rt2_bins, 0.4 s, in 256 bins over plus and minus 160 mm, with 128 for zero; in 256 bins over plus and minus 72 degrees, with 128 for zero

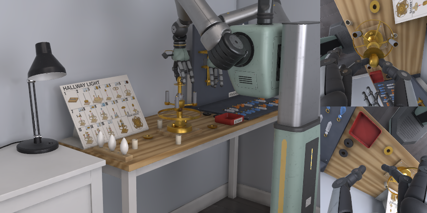R 482 -277 214, 0 0 -100, -68 73 0, 37, tips 0 -28 145, 23 103 129, 0 27 146, -23 102 129. L 503 -24 272, 0 -2 -100, 93 -36 1, 19, tips 0 20 145, 23 -80 144, 0 -17 146, -23 -78 145. Base. Camera -858 1639 630, 65 -73 -23, -75 -67 0

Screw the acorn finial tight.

0 128 128 128 128 128 128 180 128 128 128 128 128 128 128 128 128 128 128 128 128 128 128 129 127 46 246 128 128 128 128 130 129 128 128 128 128 128 128 128 128 128
